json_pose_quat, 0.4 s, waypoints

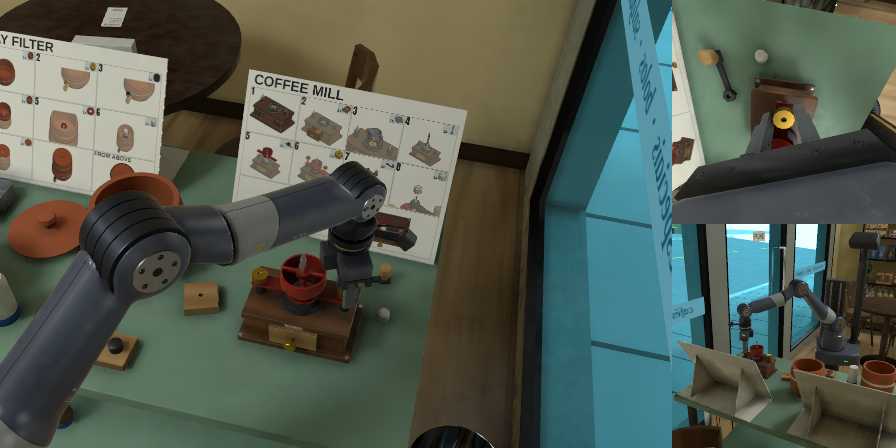R 396 -499 116, 0 1 -100, -99 -12 -1, 33. Base. Camera -310 -381 995, 70 -9 -71, -9 -100 4
{"arm": {"position": [0.396, -0.499, 0.116], "rotation": [0.004, -0.748, 0.664, 0.000], "gripper": 0.033}, "base": [0.000, 0.000, 0.000]}

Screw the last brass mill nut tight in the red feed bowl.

{"arm": {"position": [0.396, -0.500, 0.116], "rotation": [0.004, -0.748, 0.664, 0.001], "gripper": 0.015}}
